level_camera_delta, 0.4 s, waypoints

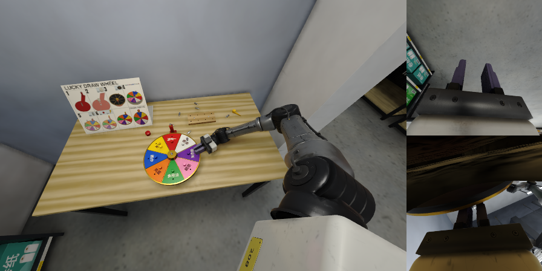R -37 664 341, -86 7 -51, 51 0 -86, 12. L -351 550 -232, 0 100 0, 100 0 -6, 34. Base. Head -56 57. Camera 737, 0 83 55, 100 0 0

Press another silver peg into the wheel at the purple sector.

R495499519501500498488 L500500499 B500500500
